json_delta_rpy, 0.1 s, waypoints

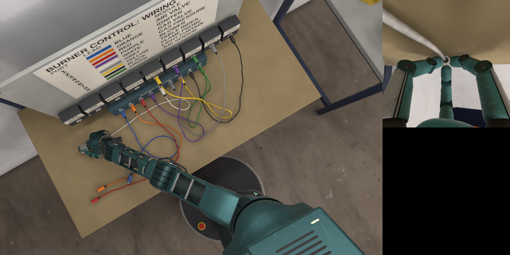R 554 418 18, 19 75 -64, -76 52 39, 8, tips 0 -15 151, 13 8 151, -6 3 147. Base. Camera 269 62 1281, 11 -6 -99, -51 -86 0

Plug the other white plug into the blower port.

{"arm": {"position": {"x": -1.3, "y": -1.4, "z": -2.6}, "rotation": {"roll": -0.4, "pitch": 0.3, "yaw": 0.6}, "grip": 0.00, "thumb": {"thumb_x": 0.0, "thumb_y": 7.2, "thumb_z": -3.3}, "index": {"index_x": -11.6, "index_y": -7.2, "index_z": -6.5}, "middle": {"middle_x": 3.8, "middle_y": -1.8, "middle_z": -2.3}}, "base": {"forward": 0.1, "left": 0.0, "turn_left": 0.0}}
